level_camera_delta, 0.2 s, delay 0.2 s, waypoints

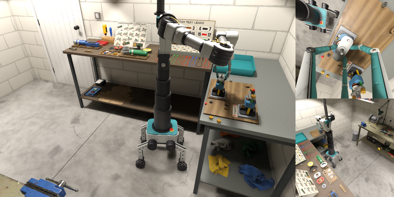R 534 658 1273, 0 100 0, 93 0 -36, 46, tips 0 -34 199, 24 14 199, -23 14 198. Base. Camera 1658, -1 54 84, 100 2 0

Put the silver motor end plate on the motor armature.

R500506500500500500485t500505499i499498499m500499499 B500500500
